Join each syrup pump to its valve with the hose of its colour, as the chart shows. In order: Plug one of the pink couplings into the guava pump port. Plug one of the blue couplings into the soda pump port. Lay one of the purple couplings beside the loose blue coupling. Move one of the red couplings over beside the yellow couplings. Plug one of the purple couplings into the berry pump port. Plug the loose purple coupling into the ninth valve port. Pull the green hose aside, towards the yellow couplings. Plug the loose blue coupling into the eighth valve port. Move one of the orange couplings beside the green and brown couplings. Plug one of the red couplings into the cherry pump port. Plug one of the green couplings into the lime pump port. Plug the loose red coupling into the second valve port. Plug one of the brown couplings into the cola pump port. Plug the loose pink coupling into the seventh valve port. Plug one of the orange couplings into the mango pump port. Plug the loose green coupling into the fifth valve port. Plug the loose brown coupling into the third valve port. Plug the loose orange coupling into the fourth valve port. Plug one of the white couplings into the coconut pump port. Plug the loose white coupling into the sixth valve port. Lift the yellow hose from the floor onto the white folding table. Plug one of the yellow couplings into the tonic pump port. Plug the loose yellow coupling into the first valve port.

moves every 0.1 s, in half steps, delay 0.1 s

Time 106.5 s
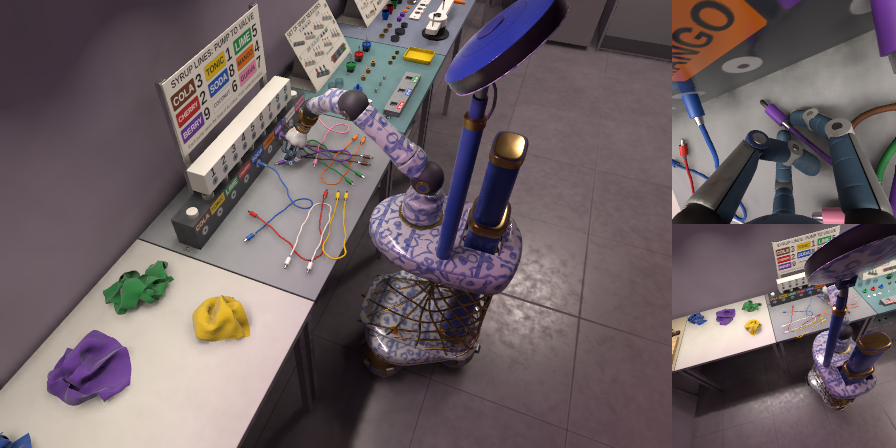C548 R447829633452587486583550525026t500528603i515508646m485508646e514733583

Ri486492494m514493494
Ri484492490m517492490
Ri483494489m518495489
Ri484495490m518497490
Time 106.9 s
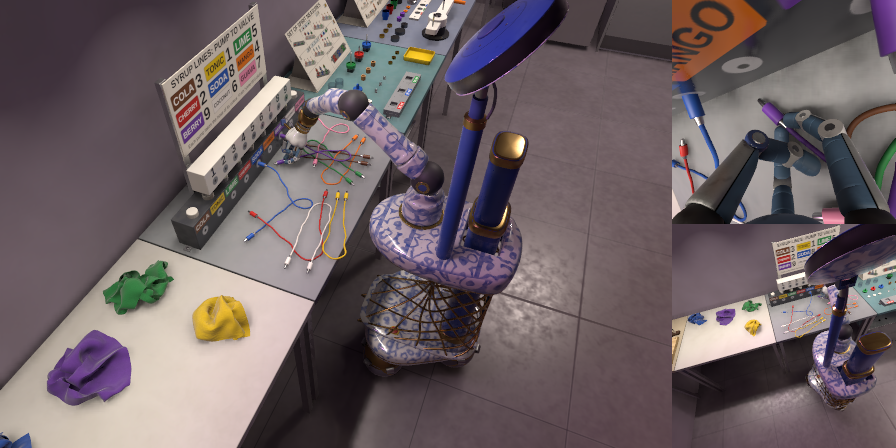C548 R447829633452587486583550525016t500528603i509501645m490501645e514733583

Rt500500499i484497491m517499491
Rt500500497i484498491
Rt500500498
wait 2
R500490500
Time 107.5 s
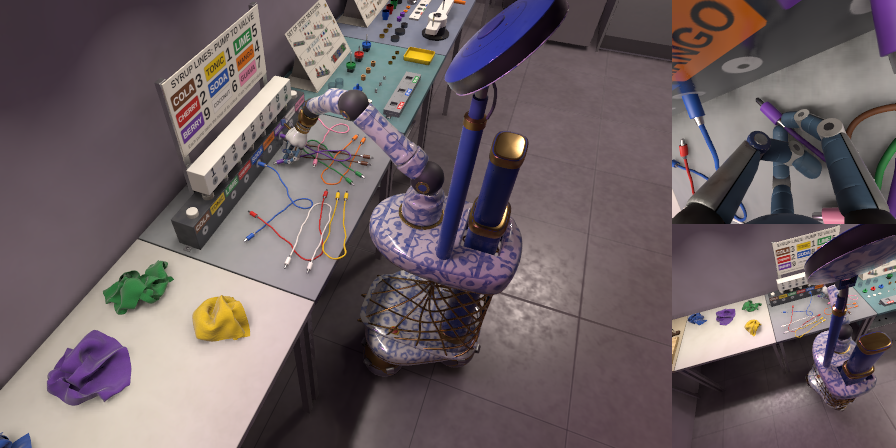C548 R447829633452587486583550525016t500528600i509500644m490500644e514733583

R500478500
R501462501
R503448506500502500500
R510436515501508499500
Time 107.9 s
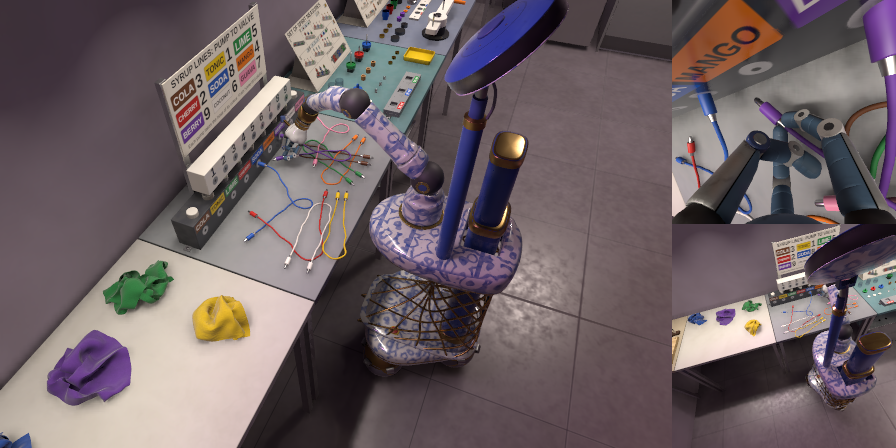C548 R447824633452587486583550525015t500528600i509500644m490500644e515731582

R521426528504516498500
R534422543508524497500
R544424555511532497500
R552430570514540494500
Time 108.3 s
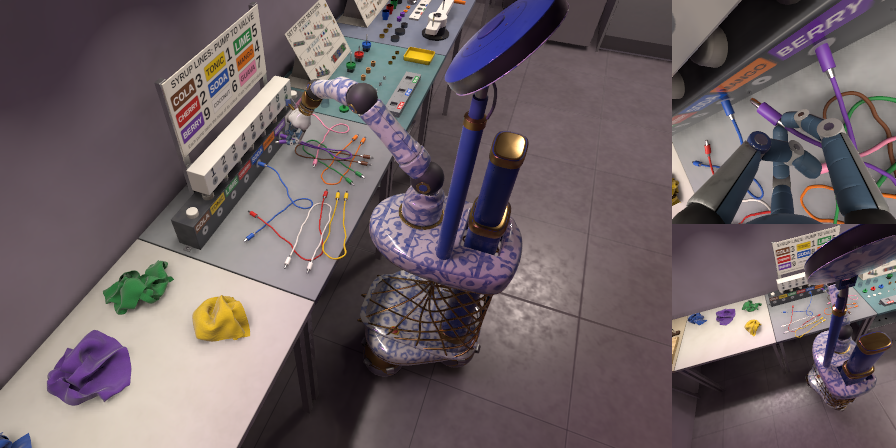C548 R454807642452588499587548513016t500528600i509500644m490500644e522722577

R558432581515546492500
R558438584514548491500e501492479
R551444580514546491500
R535456571511538491500
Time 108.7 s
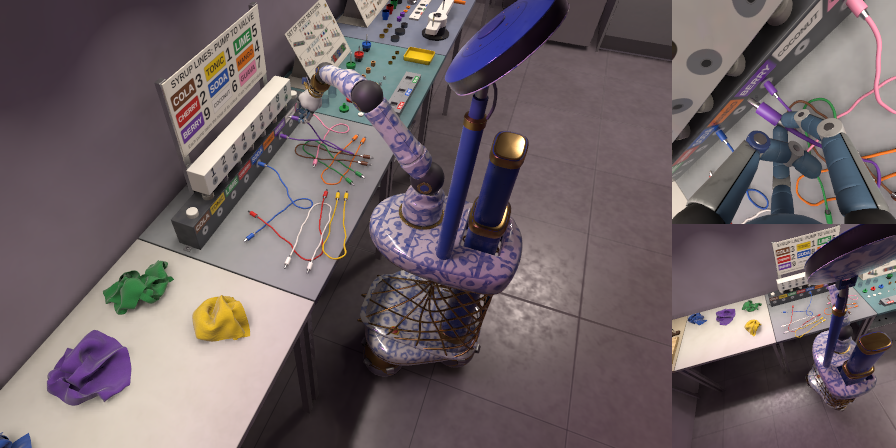C548 R465795657459589519590543490015t500528600i509500644m491500644e524719574

R518468560508530491500
R499482548505522494500
R486492533504512496500
R481500520504506498500
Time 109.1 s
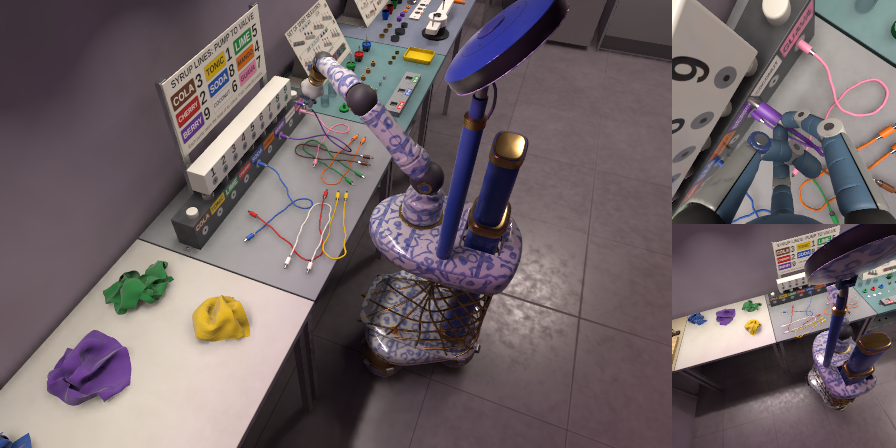C548 R468789670469590531588540474015t500528600i509500644m491500644e519724576

R481502512
R483502506
R490500505
hold
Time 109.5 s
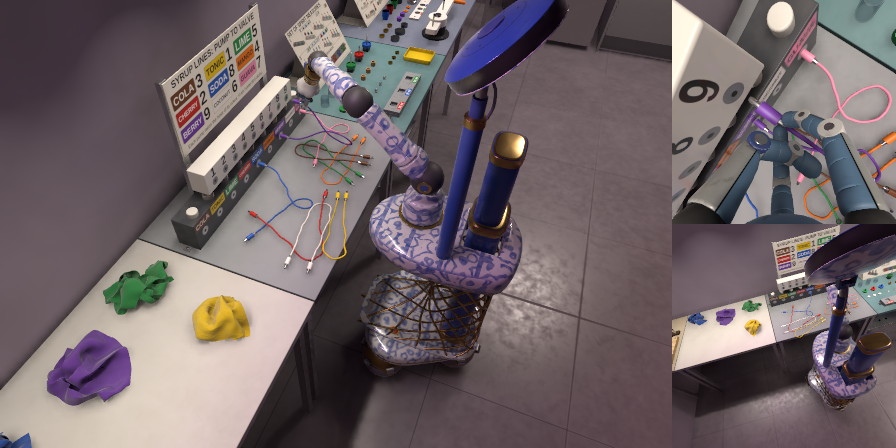C548 R464789672469589532588540474015t500528600i509500644m491500644e517727577

hold
hold
hold
hold
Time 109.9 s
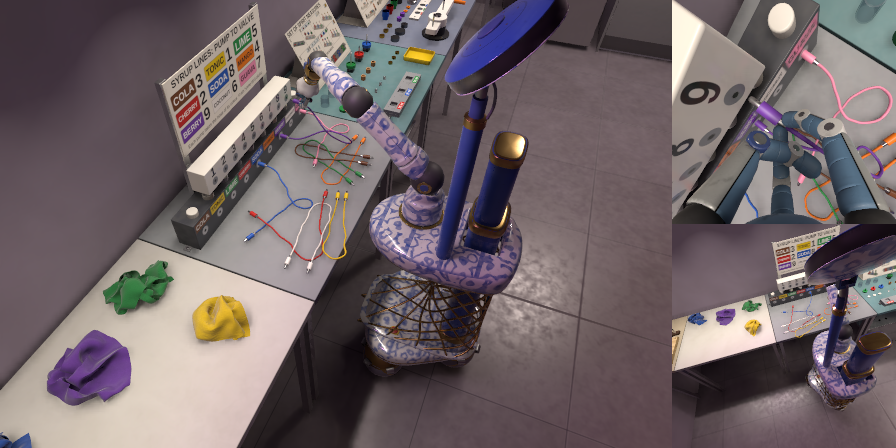C548 R464789672469589532588540474015t500528600i509501644m491500644e517727578

hold
hold
hold
hold
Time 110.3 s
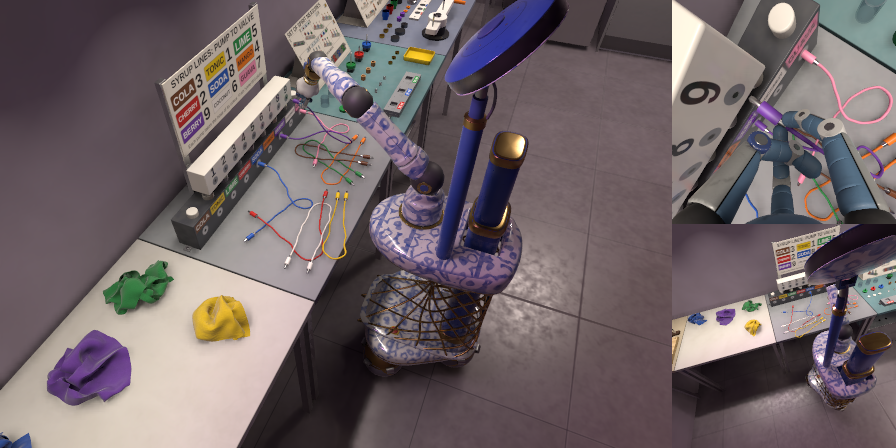C548 R464789672469589532588540474015t500528600i510501644m491500644e517727578

hold
hold
hold
hold
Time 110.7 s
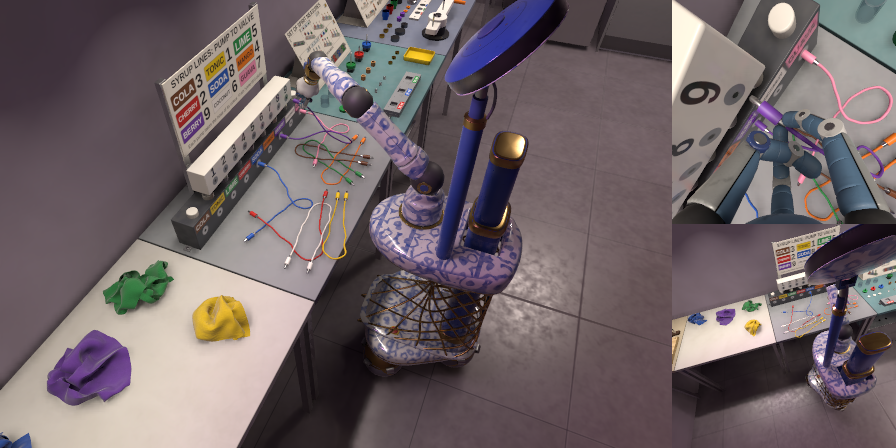C548 R464789672469589532588540474015t500528600i510501645m491500644e517727578

hold
hold
hold
hold
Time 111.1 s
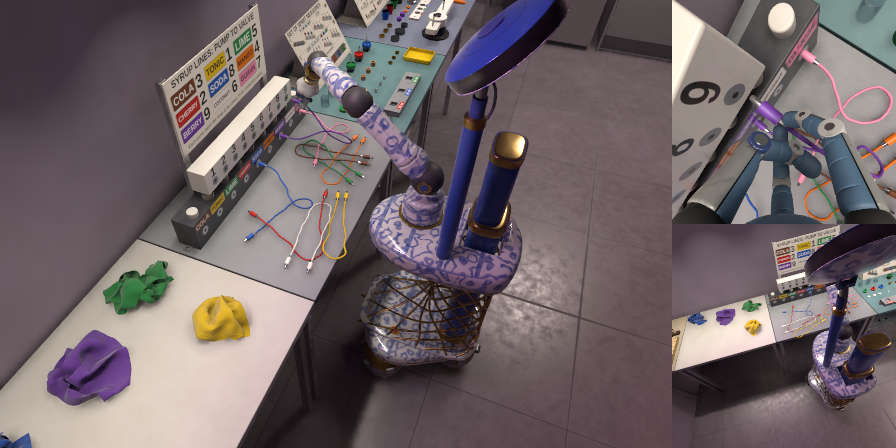C548 R464789672469589532588540474015t500528600i510501645m491500644e517727578

hold
hold
hold
hold
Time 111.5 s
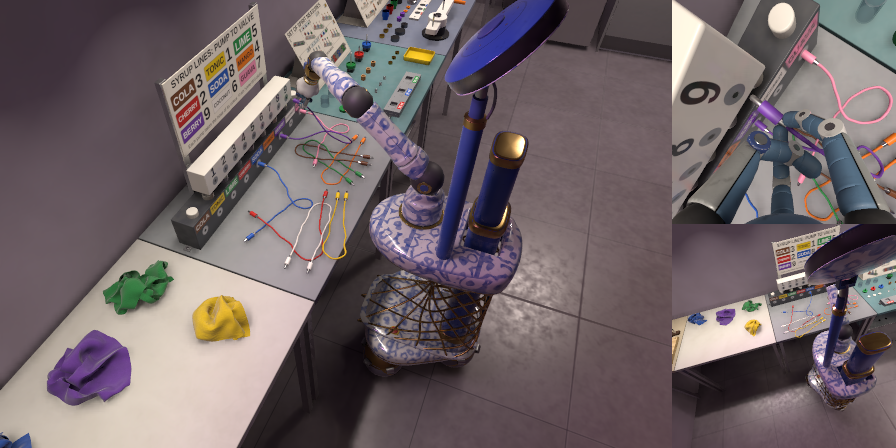C548 R464789672469589532588540474015t500528600i510501645m492500644e517727578

hold
hold
hold
R494496500499496499500
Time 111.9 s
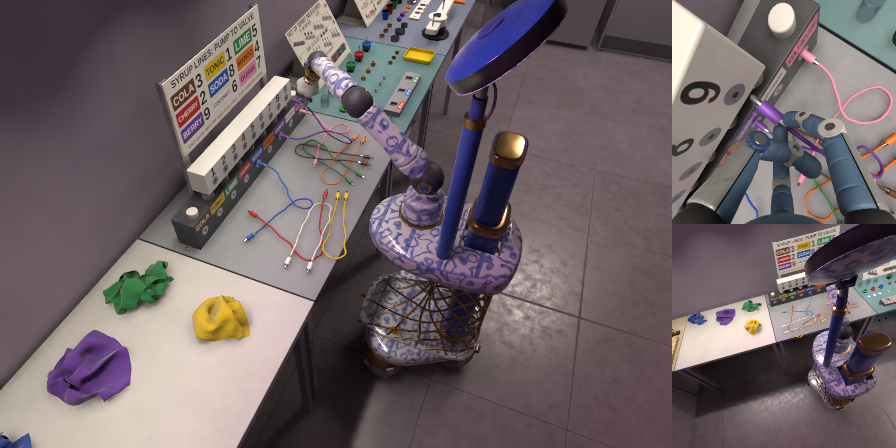C548 R464789672469589532588540474015t500528600i510501645m492500643e517727578

R492492500499492499500
R492492500500492500500
R494492500500494500500
hold
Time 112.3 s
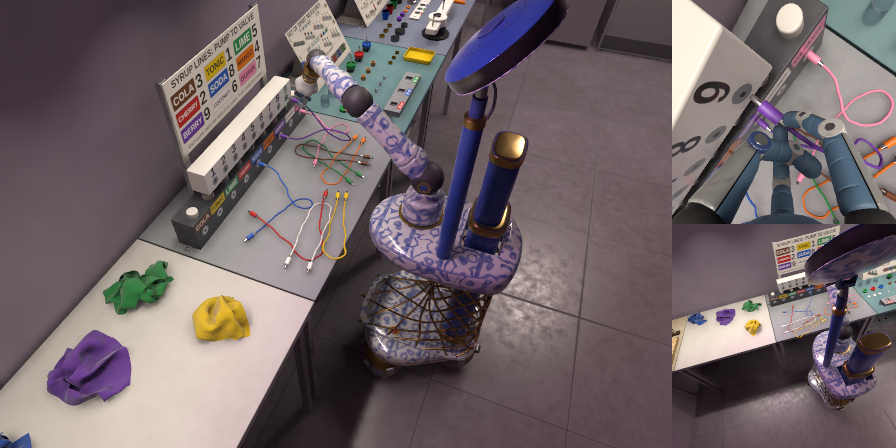C548 R462788672468590530589539478015t500528600i510502645m492500643e517727579

hold
hold
hold
hold
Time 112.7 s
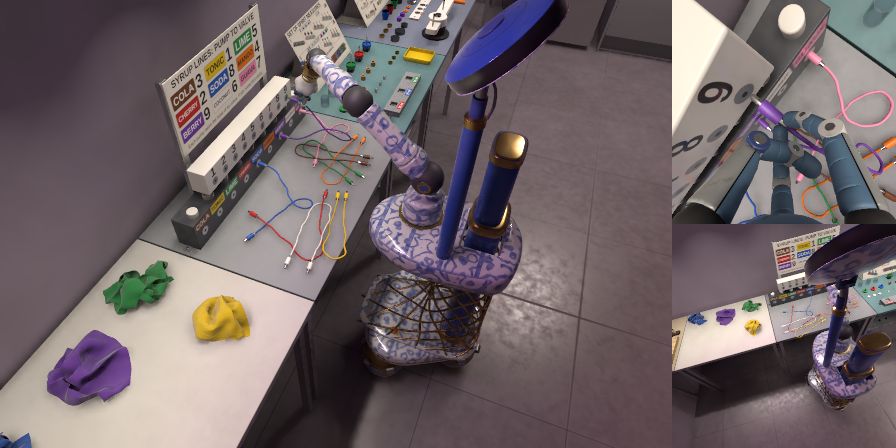C548 R462788672468590530589539478015t500528600i510502645m492500643e517727580

hold
hold
hold
hold
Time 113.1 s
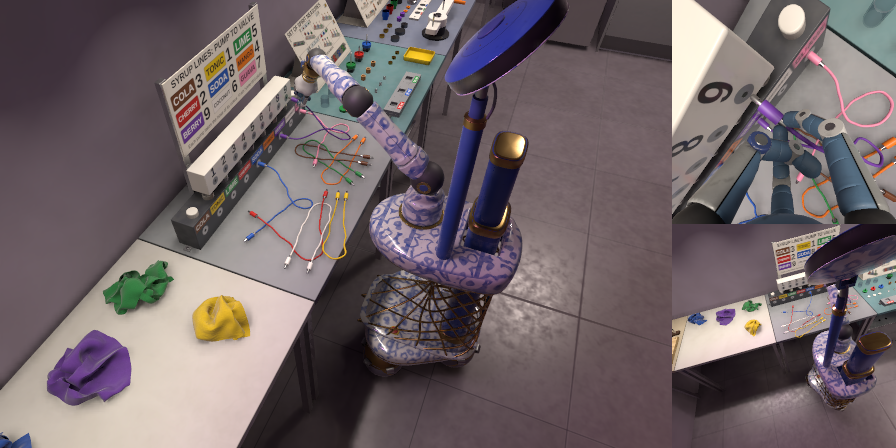C548 R462788672468590530589539478015t500528600i510502645m492500643e517727580

hold
hold
R499500499500498500500
R497502497499496501500
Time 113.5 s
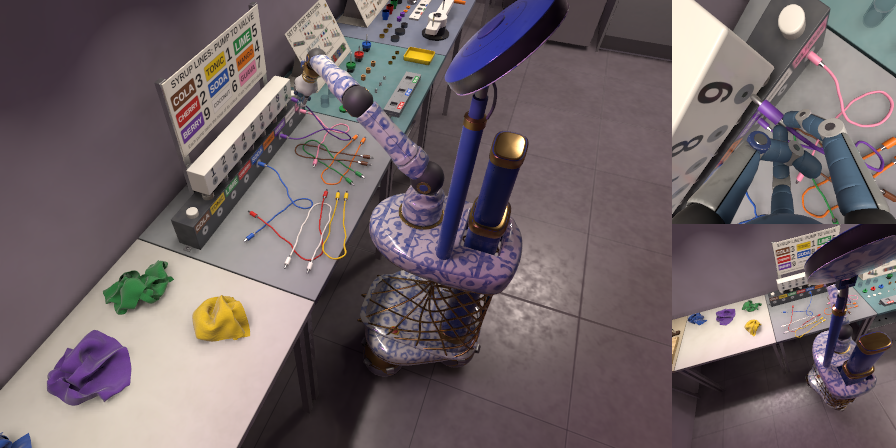C548 R462788672468590530589539478015t500528600i510502645m492500643e517727580

R497502497497494503500
R494500500
R490500502
R487500505
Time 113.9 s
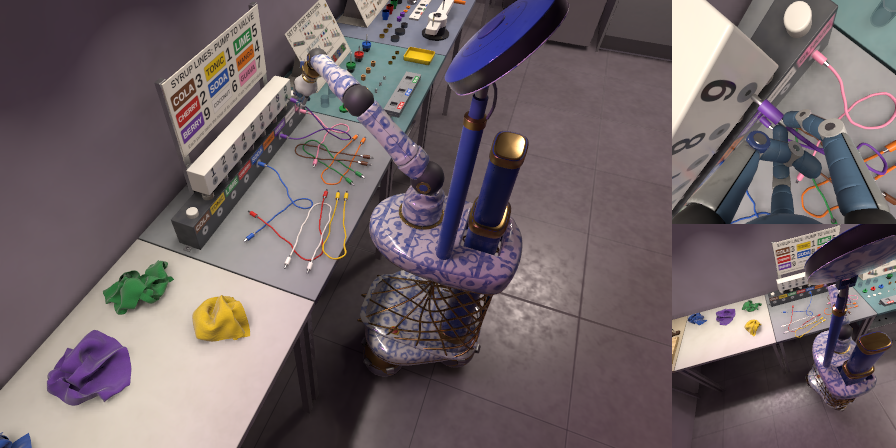C548 R461788672466590528589540481015t500528600i510502645m492499643e518727581

R487500505
R492498503
R494496503
R496490502
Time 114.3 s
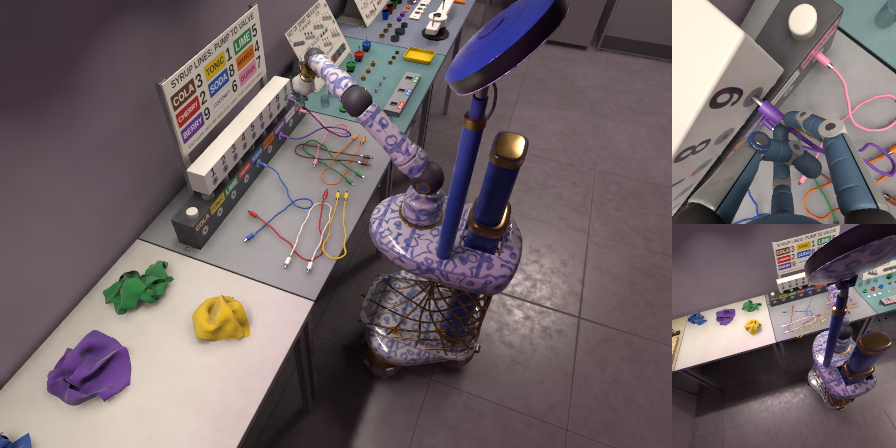C548 R459788672466590528590540480015t500528600i510503645m492500643e517729582

R496488502
R496488502
R496492502
R492494503
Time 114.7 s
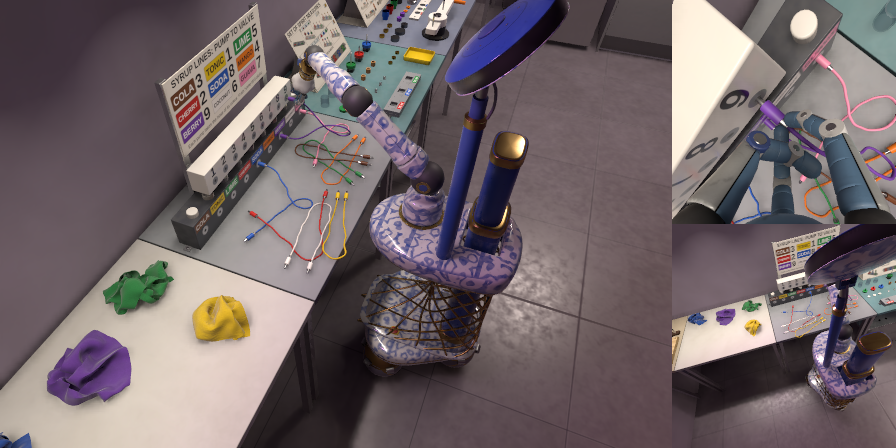C548 R459786673466590528589540480016t500528600i510503645m492501643e517729583

R486496503
R482498505
R479498505
R478496506
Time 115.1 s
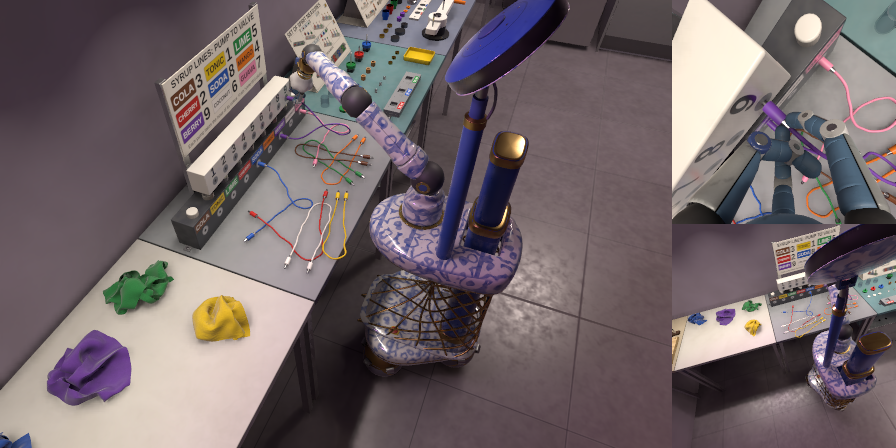C548 R457785673466590528590540480016t500528600i510506646m492503644e516731584

R473496508
R472498507
R475500507
R478500506t500500501
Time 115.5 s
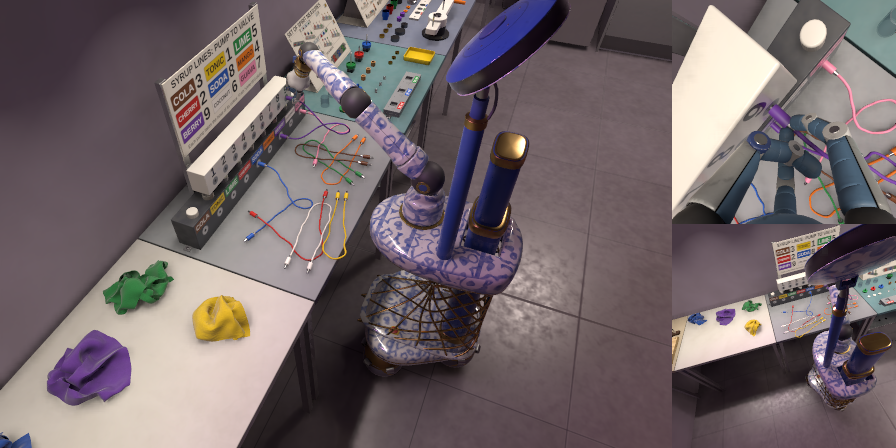C548 R454784674467590528590539480021t500528600i509511646m492509645e515734587

R483496503t500500502
R485496502
R485496502
R485496502
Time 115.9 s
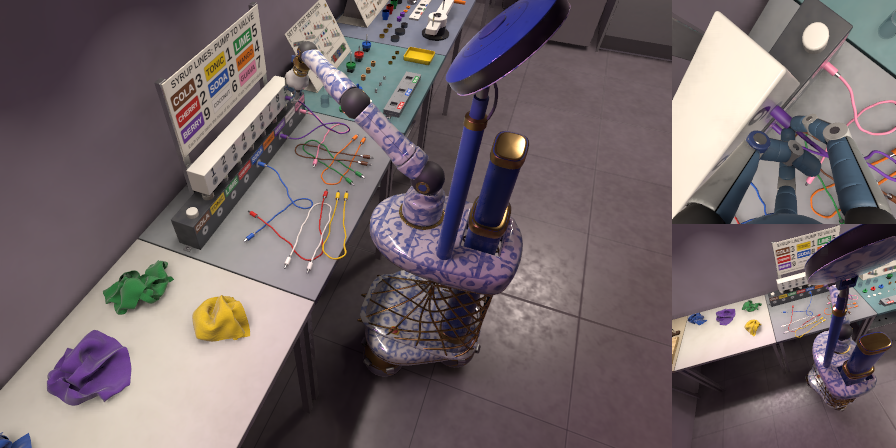C548 R454784675467590528590539480023t500528602i509513646m491511646e515735588

R487496502t500500499
R500502497
R512510492
R518510492
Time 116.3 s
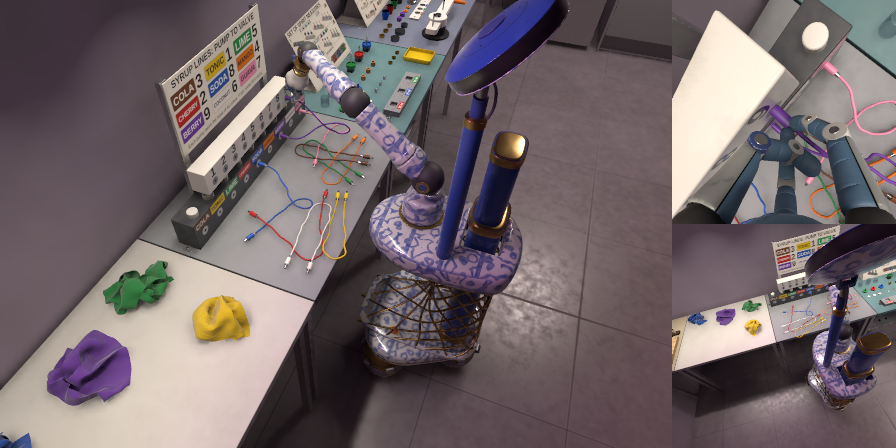C548 R454784674466590528590540480020t500528601i509510646m492508645e515734587

R518508492i483492490m514495492
R513504495i483497491m513501494
Rt500500501i483500491
R506498497500500500500
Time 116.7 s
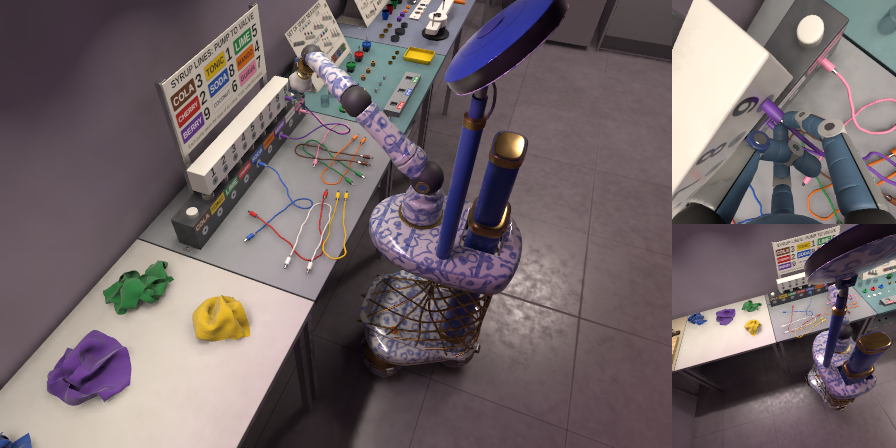C548 R457786673465590528589541481014t500528601i510501645m493500644e517730584

hold
hold
Rt500500499i503503499m495504501
Rt500499498i508504500m492505500
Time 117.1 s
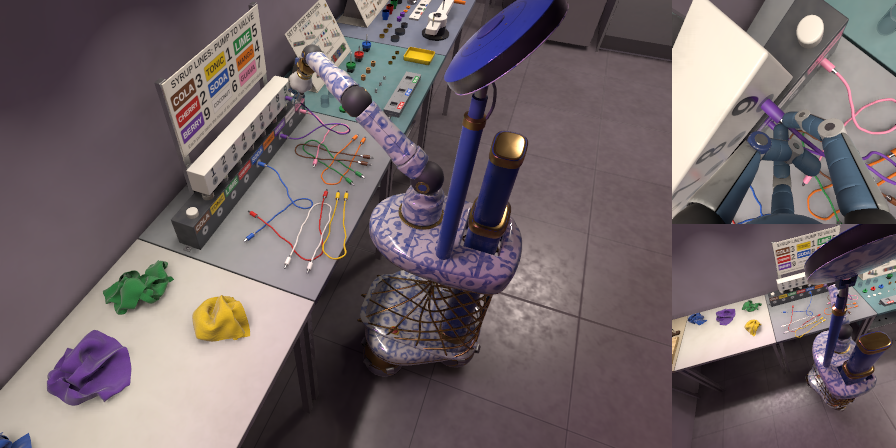C548 R457786673465589528589541481014t500528602i509501644m493500644e517730583

Ri508504499
Rt500500499i509505500m491505500
Ri503504502m495504502
Rt500500501i500503503m499503503
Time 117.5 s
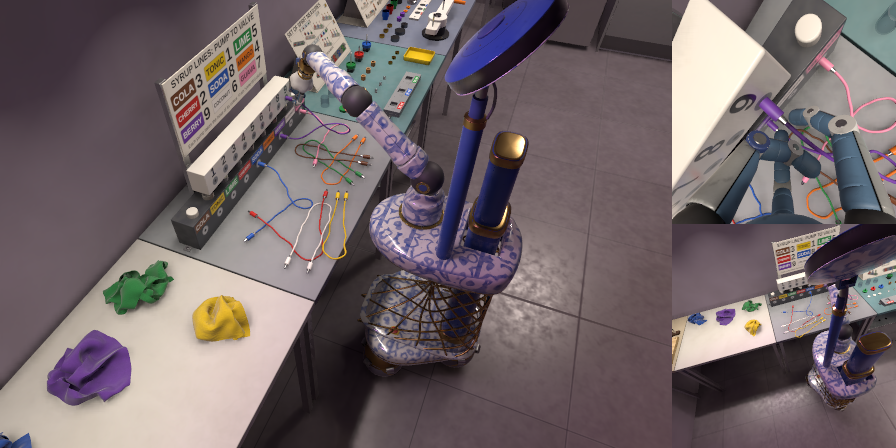C548 R457786673465590528589541481026t500528600i518506643m484505644e517730583

Ri497501503
Rt500500502i497500501m502501501
hold
R500500500
hold
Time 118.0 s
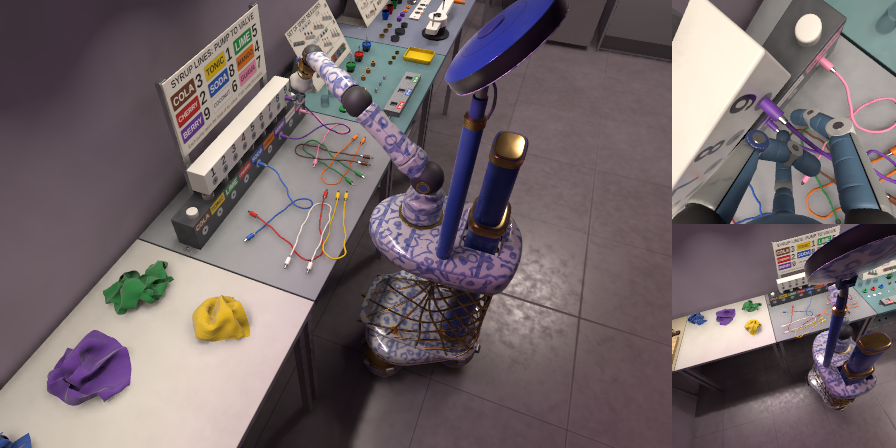C548 R457786673466590528589541481027t500528602i515508646m484508646e517730583

hold
R504494498
R508486494
R518474487
R529470481
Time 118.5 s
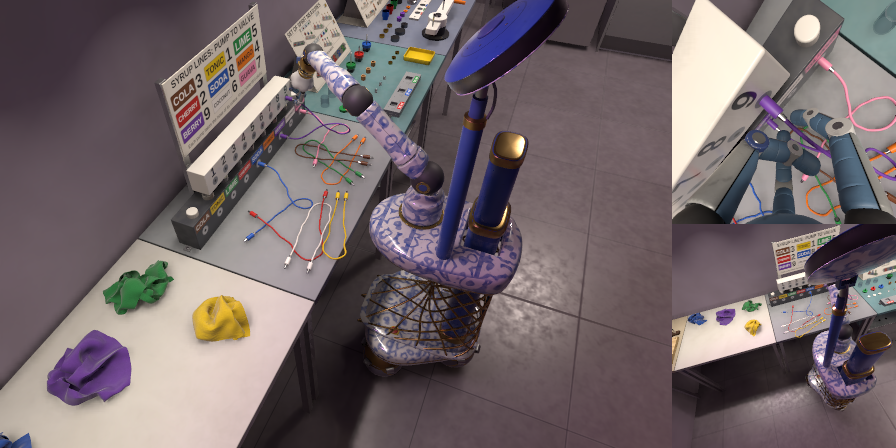C548 R459783672466589528589541481026t500528603i515508646m484508646e518728582

R540476469496498499500
R552490458494498497500
R559514446491498495500e528460452
R564536434488498495500e528464452
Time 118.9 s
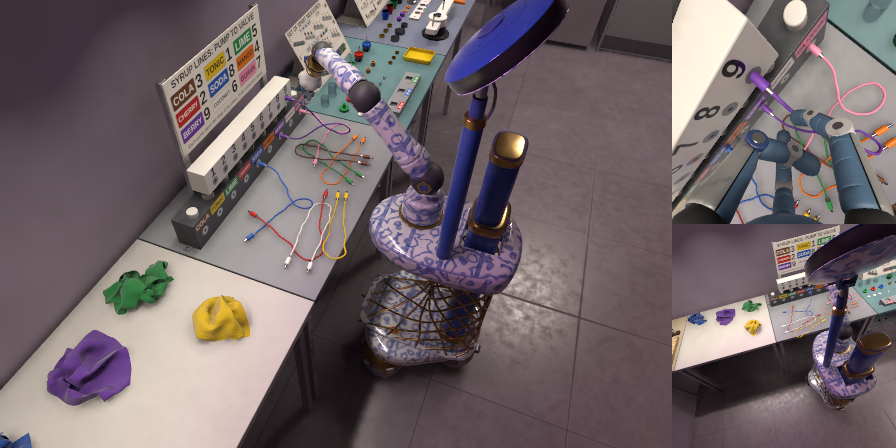C548 R468780665466590526590540481026t500528602i515508646m484508646e523721576

R564564428486498492500
R562586424484496491500
R558598423484494491500
R554598427484496491500
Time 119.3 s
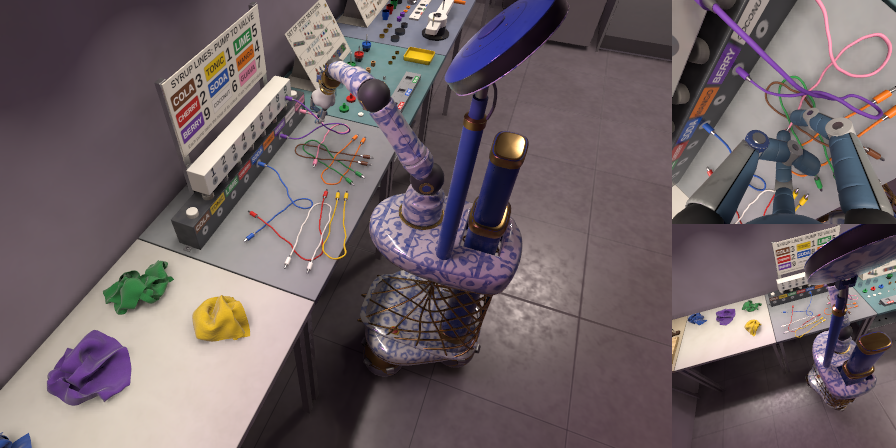C548 R482798648470594515592533479026t500528602i515508646m484508646e530713566

R549594436487496491500
R538584448488496492500
R524572462491498495500
R513562477494498497500
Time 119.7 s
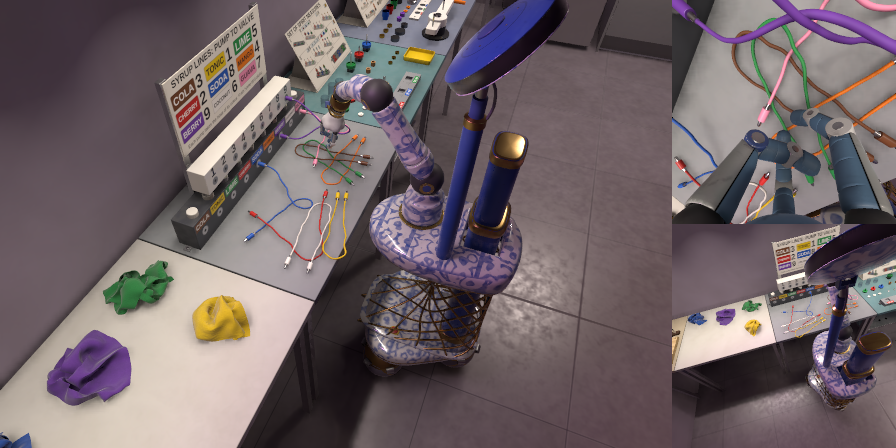C548 R490814637474596508594527479026t500528602i515508646m484508646e531713566

R504550487
R498534496499500499500
R497522500
R497514500
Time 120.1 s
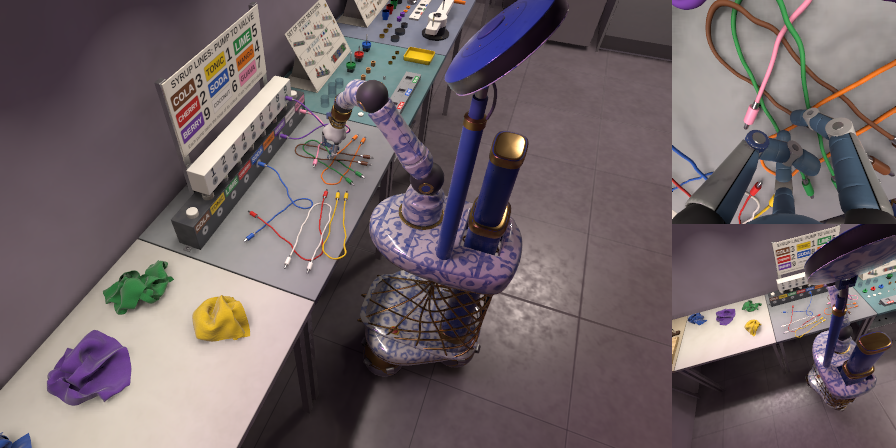C548 R491824634475597505594526479026t500528602i515508646m484508646e527715568

hold
R500502500
hold
hold
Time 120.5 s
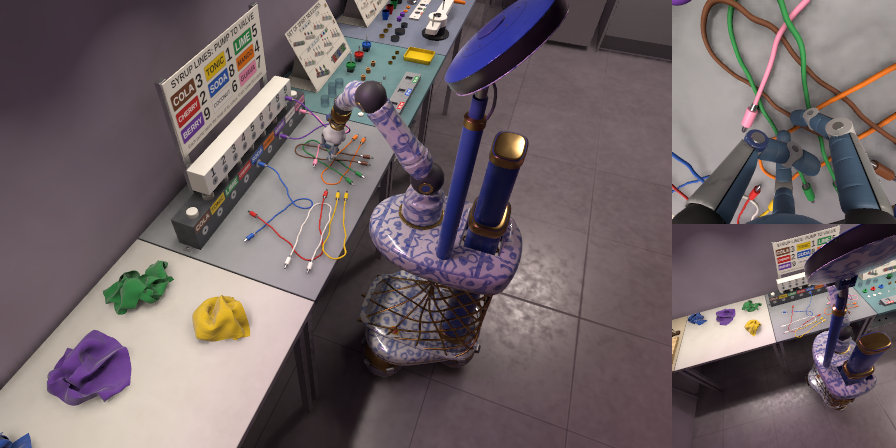C548 R490825635475597506594526479026t500528603i515508646m484508646e526716569

R496502502500502500500
R492506503500504500500
R486512503500508500500
R483516503500510500500
